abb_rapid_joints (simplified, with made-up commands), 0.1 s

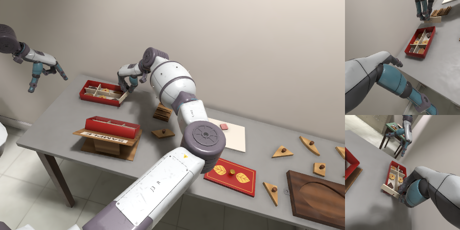R joints 126 15 -91 71 117 -57 -51, 826 172 91, 8 6 -99, -14 99 5, 0, tips 21 49 153, 34 68 154, 9 68 154. L joints 35 98 -6 115 86 -48 15, 638 496 79, -7 2 -100, -97 22 7, 105, tips 70 38 134, 34 -130 154, 8 -44 91. Torso joints 290. Base. Camera 192 -356 802, 64 27 -72, 52 -84 14
T_ROB_R: MoveAbsJ [125.5,14.9,-90.9,71.1,116.5,-57.4,-51.3], v10, fine, tool0;
T_ROB_R: g_MoveTo 0.0;
T_ROB_R: Set_thumb [21.1,48.8,152.7];
T_ROB_R: Set_index [33.6,67.7,154.4];
T_ROB_R: Set_middle [8.8,67.7,154.2];
T_ROB_L: MoveAbsJ [34.9,98.1,-6.0,115.1,86.0,-48.5,15.1], v10, fine, tool0;
T_ROB_L: g_MoveTo 105.0;
T_ROB_L: Set_thumb [69.9,38.3,133.5];
T_ROB_L: Set_index [33.5,-129.7,153.7];
T_ROB_L: Set_middle [7.9,-44.4,90.5];
Set_torso [289.9];
Set_base [0.0,0.0,0.0];

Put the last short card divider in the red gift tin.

T_ROB_R: MoveAbsJ [124.7,8.1,-89.5,63.0,119.8,-63.0,-60.9], v400, fine, tool0;
T_ROB_R: g_MoveTo 0.3;
T_ROB_R: Set_thumb [22.1,58.4,149.7];
T_ROB_R: Set_index [32.7,63.0,152.6];
T_ROB_R: Set_middle [8.4,63.0,151.8];
T_ROB_L: MoveAbsJ [35.6,98.2,-6.7,115.1,86.3,-48.3,14.9], v30, fine, tool0;
T_ROB_L: g_MoveTo 104.8;
T_ROB_L: Set_thumb [69.9,39.2,133.0];
T_ROB_L: Set_index [33.0,-129.6,153.6];
T_ROB_L: Set_middle [7.9,-44.4,90.4];
Set_torso [288.8];
Set_base [0.0,0.2,0.0];
